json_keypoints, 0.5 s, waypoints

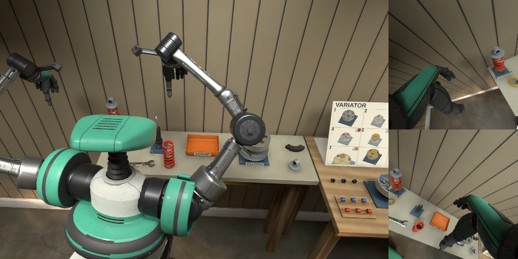R 420 -71 1265, 0 0 -100, 99 15 0, 96, tips 15 -12 123, 21 106 124, 4 106 125, -13 107 122, -28 104 102. L 364 420 1169, -1 1 -100, -92 -39 0, 73, tips 15 -3 124, 24 -91 126, 6 -92 125, -10 -40 66, -22 -39 59. Base. Camera -401 -356 1812, 73 18 -66, 24 -97 1
{"right": {"points": [419.4, -70.7, 1385.4, 362.5, -79.3, 1265.2, 477.2, -62.4, 1265.6], "thumb": [15.0, -12.0, 123.1], "index": [21.1, 105.6, 124.2], "middle": [3.9, 106.3, 125.3], "ring": [-12.5, 106.7, 121.6], "little": [-28.2, 104.3, 102.2]}, "left": {"points": [365.1, 419.0, 1289.2, 321.4, 401.6, 1169.4, 407.2, 438.1, 1169.1], "thumb": [15.2, -3.0, 124.5], "index": [23.8, -90.5, 125.7], "middle": [6.4, -92.0, 125.3], "ring": [-10.3, -39.8, 65.9], "little": [-21.5, -39.0, 59.5]}, "base": [0.0, 0.0, 0.000]}

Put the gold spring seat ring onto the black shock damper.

{"right": {"points": [412.5, -155.4, 1347.1, 356.2, -170.8, 1227.3, 468.2, -140.6, 1227.0]}, "left": {"points": [394.6, 348.3, 1194.4, 363.2, 315.3, 1074.5, 422.3, 383.5, 1074.2], "thumb": [15.2, -4.4, 124.8], "index": [23.8, -89.8, 125.6], "middle": [6.0, -89.6, 125.3], "ring": [-10.3, -40.7, 66.1], "little": [-20.5, -39.0, 59.7]}, "base": [0.0, 0.2, 0.000]}
